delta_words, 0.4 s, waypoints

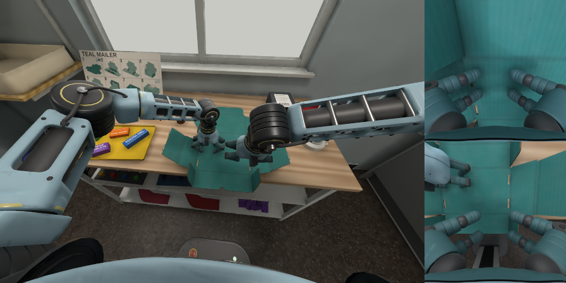R 109 393 265, 2 94 35, 100 1 -9, 39, tips 19 -28 112, 19 28 112, -19 27 112, -19 -27 112. L -17 522 381, 0 100 0, 100 0 -9, 39, tips 19 27 112, 19 -27 112, -19 -28 112, -19 28 112. Base. Head 6 50. Camera 520, 0 77 64, 100 0 0

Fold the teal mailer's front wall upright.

R left 33 down 47 near 52 tipaway 17 tipright 2 close 1t500499500i500500500m500500500r500499501 L left 1 down 11 near 1 tipaway 0 open 2t500503501i500497502m500495502r500506503 B500500500
